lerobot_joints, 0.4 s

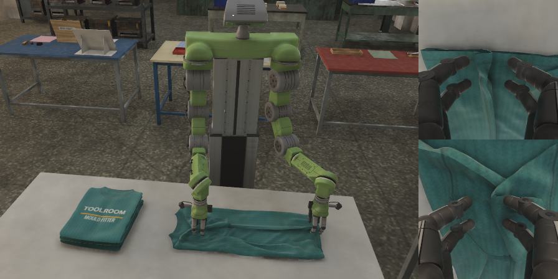R joints -2 -5 32 71 138 122 -33, 482 -184 41, -1 0 -100, -99 12 1, 40, tips 18 -28 147, 18 28 146, -18 28 146, -18 -28 146. L joints 20 -5 33 69 139 120 -68, 463 334 38, 0 -1 -100, 99 -12 0, 49, tips 18 33 146, 18 -33 147, -18 -33 146, -18 33 146. Torso joints 800. Base. Camera 1594 -169 1160, -86 2 -51, 1 100 1
{"right_j1.pos": -1.9, "right_j2.pos": -4.8, "right_j3.pos": 31.8, "right_j4.pos": 71.3, "right_j5.pos": 137.8, "right_j6.pos": 122.1, "right_j7.pos": -33.3, "right_grip.pos": 32, "right_thumb_x.pos": 18.4, "right_thumb_y.pos": -28.2, "right_thumb_z.pos": 146.6, "right_index_x.pos": 18.4, "right_index_y.pos": 28.1, "right_index_z.pos": 146.4, "right_middle_x.pos": -18.4, "right_middle_y.pos": 27.9, "right_middle_z.pos": 146.4, "right_ring_x.pos": -18.4, "right_ring_y.pos": -28.1, "right_ring_z.pos": 146.4, "left_j1.pos": 19.9, "left_j2.pos": -4.7, "left_j3.pos": 33.0, "left_j4.pos": 69.1, "left_j5.pos": 139.3, "left_j6.pos": 120.3, "left_j7.pos": -67.6, "left_grip.pos": 39, "left_thumb_x.pos": 18.1, "left_thumb_y.pos": 32.8, "left_thumb_z.pos": 146.5, "left_index_x.pos": 18.4, "left_index_y.pos": -32.6, "left_index_z.pos": 146.5, "left_middle_x.pos": -18.4, "left_middle_y.pos": -32.6, "left_middle_z.pos": 146.4, "left_ring_x.pos": -18.4, "left_ring_y.pos": 32.9, "left_ring_z.pos": 146.3, "t1.pos": 799.6, "forward.pos": 0.0, "left.pos": 0.0, "turn_left.pos": 0.0}

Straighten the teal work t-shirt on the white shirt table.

{"right_j1.pos": -1.3, "right_j2.pos": -2.5, "right_j3.pos": 32.8, "right_j4.pos": 69.4, "right_j5.pos": 136.5, "right_j6.pos": 124.2, "right_j7.pos": -35.1, "right_grip.pos": 32, "right_thumb_x.pos": 18.4, "right_thumb_y.pos": -28.9, "right_thumb_z.pos": 146.6, "right_index_x.pos": 18.4, "right_index_y.pos": 28.2, "right_index_z.pos": 146.4, "right_middle_x.pos": -18.4, "right_middle_y.pos": 28.6, "right_middle_z.pos": 146.7, "right_ring_x.pos": -18.4, "right_ring_y.pos": -28.3, "right_ring_z.pos": 146.1, "left_j1.pos": 19.6, "left_j2.pos": -4.9, "left_j3.pos": 35.4, "left_j4.pos": 69.4, "left_j5.pos": 137.1, "left_j6.pos": 124.1, "left_j7.pos": -69.6, "left_grip.pos": 39, "left_thumb_x.pos": 18.1, "left_thumb_y.pos": 32.9, "left_thumb_z.pos": 146.4, "left_index_x.pos": 18.4, "left_index_y.pos": -32.7, "left_index_z.pos": 146.3, "left_middle_x.pos": -18.4, "left_middle_y.pos": -32.7, "left_middle_z.pos": 146.1, "left_ring_x.pos": -18.4, "left_ring_y.pos": 32.7, "left_ring_z.pos": 145.8, "t1.pos": 799.6, "forward.pos": 0.1, "left.pos": 0.0, "turn_left.pos": 0.0}
